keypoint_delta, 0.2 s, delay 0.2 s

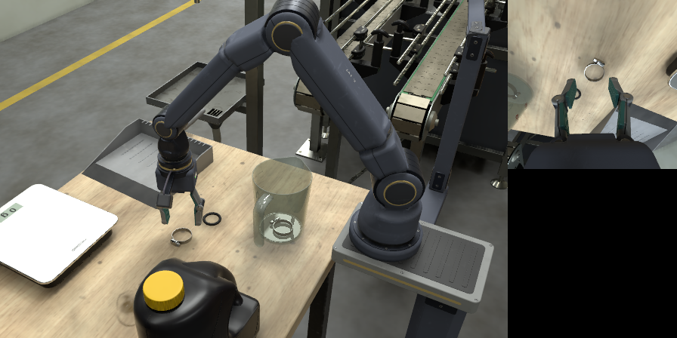R -149 723 792, 0 100 0, -100 0 7, 55. Camera 782, 0 60 80, 100 0 0

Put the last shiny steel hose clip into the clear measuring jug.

R498518498499501501499500501
